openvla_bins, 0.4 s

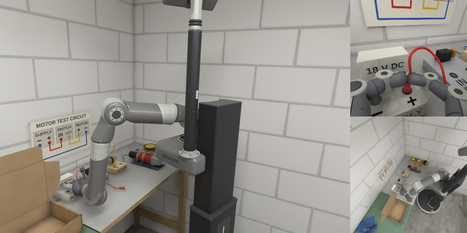R -532 349 1238, -63 -2 77, 77 -10 63, 0, tips 0 -14 157, 30 126 155, 0 9 160, -30 124 157. Base. Camera 1561, 3 -98 -22

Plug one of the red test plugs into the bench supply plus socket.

128 130 128 128 128 128 35 128 115 132 128 126 130 128 150 134 128 127 129 128 128 128
